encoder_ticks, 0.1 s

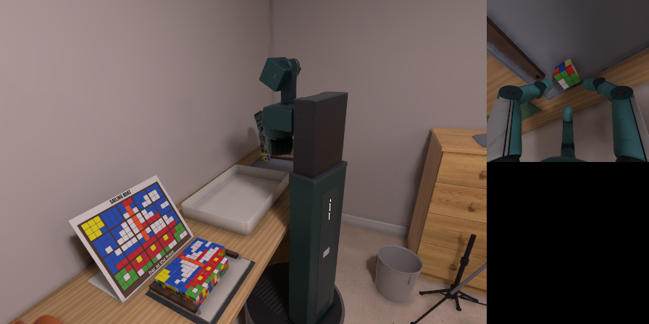R joints 37 76 32 -31 -103 -91, 558 -404 872, 20 5 -98, 66 73 17, 56, tips 0 -36 152, 31 18 152, -31 18 152. Torso joints 477. Base. Camera -584 768 1443, 71 -60 -38, -66 -75 -7
2472,2912,2411,1692,882,1017,56,0,-36,152,31,18,152,-31,18,152,477,0,0,2048

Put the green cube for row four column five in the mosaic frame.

2472,2916,2408,1692,880,1016,55,0,-36,152,31,19,152,-30,18,152,463,0,0,2048
